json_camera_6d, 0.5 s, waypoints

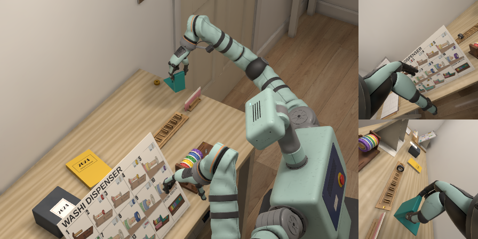R -4 -162 2105, 2 71 70, -85 38 -36, 25, tips 13 12 104, 13 63 105, 5 37 55. L 18 197 1538, 2 71 70, 95 22 -24, 81, tips 13 10 103, 18 -89 104, 3 -90 105. Base. Camera 1533, -1 -71 -70
{"right": {"position": [-0.004, -0.162, 2.105], "rotation": [0.525, 0.592, -0.612, -0.851, 0.381, -0.361], "gripper": 0.025, "thumb": [0.013, 0.012, 0.104], "index": [0.013, 0.063, 0.105], "middle": [0.005, 0.037, 0.055]}, "left": {"position": [0.018, 0.197, 1.538], "rotation": [0.324, -0.666, 0.672, 0.946, 0.215, -0.243], "gripper": 0.081, "thumb": [0.013, 0.010, 0.103], "index": [0.018, -0.089, 0.104], "middle": [0.003, -0.090, 0.105]}, "base": [0.000, 0.000, 0.000]}

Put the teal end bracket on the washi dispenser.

{"right": {"position": [0.032, -0.082, 2.020], "rotation": [0.044, 0.703, -0.710, -0.999, 0.043, -0.020], "gripper": 0.011, "thumb": [0.014, 0.029, 0.101], "index": [0.015, 0.047, 0.102], "middle": [0.005, 0.038, 0.053]}, "left": {"position": [0.018, 0.197, 1.538], "rotation": [0.324, -0.666, 0.672, 0.946, 0.216, -0.242], "gripper": 0.081, "thumb": [0.013, 0.010, 0.103], "index": [0.018, -0.089, 0.104], "middle": [0.003, -0.090, 0.105]}, "base": [0.000, 0.000, 0.000]}
